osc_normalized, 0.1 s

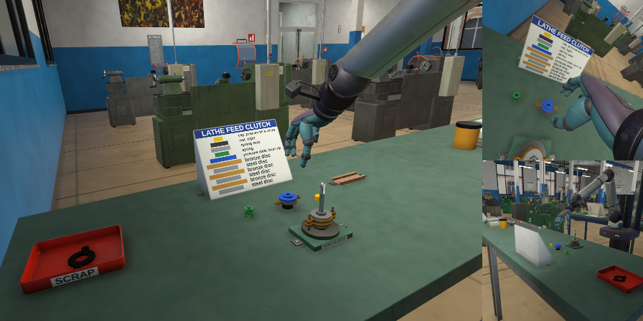R 600 -108 160, 10 12 -99, 95 -30 6, 56, tips 15 13 124, 24 84 126, 6 83 125, -10 40 65, -21 39 59. Base. Camera 73 385 395, 80 -50 -32, -54 -84 -3

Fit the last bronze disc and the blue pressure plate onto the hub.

[0.053, -0.010, -0.099, -0.039, 0.030, 0.011, -0.28, 0.000, 0.000, 0.000, 0.000, 0.000, 0.000, 0.000, 0.000, 0.000, 0.000, 0.000, 0.000, 0.000, 0.000, 0.000, 0.000, 0.000, 0.000]
